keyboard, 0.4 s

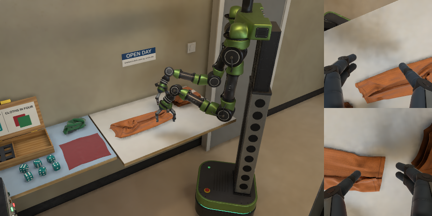R -6 1088 1900, 0 100 0, 71 0 71, 79, tips 0 -48 146, 12 48 147, -12 48 147. L 14 1068 1607, 0 100 0, -99 0 -13, 97, tips 0 57 146, 12 -56 147, -12 -57 147. Base. Camera 1981, -1 52 85, 100 1 0

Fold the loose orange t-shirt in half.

R> a1 f10 s1 x37 thumb 0 20 -3 index 0 -15 -1 middle 0 -15 -1 L> d8 f2 w51 q1 j1 x15 thumb 0 -8 0 index 0 9 0 middle 0 9 0
